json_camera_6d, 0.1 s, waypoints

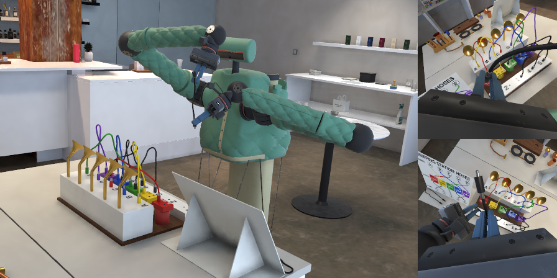R -53 -233 1783, -38 90 -24, -93 -36 11, 5. L -53 -66 1775, -80 58 -13, -5 15 99, 12. Base. Camera 780, 6 -97 -25
{"right": {"position": [-0.053, -0.233, 1.783], "rotation": [-0.010, -0.258, -0.966, -0.926, -0.362, 0.106], "gripper": 0.005}, "left": {"position": [-0.053, -0.066, 1.775], "rotation": [-0.592, -0.801, 0.091, -0.050, 0.149, 0.988], "gripper": 0.012}, "base": [0.000, 0.000, 0.000]}

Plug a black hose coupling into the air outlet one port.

{"right": {"position": [-0.053, -0.223, 1.813], "rotation": [-0.049, -0.292, -0.955, -0.932, -0.330, 0.149], "gripper": 0.000}, "left": {"position": [-0.050, -0.080, 1.781], "rotation": [-0.579, -0.810, 0.092, -0.051, 0.149, 0.988], "gripper": 0.000}, "base": [0.000, 0.000, 0.001]}
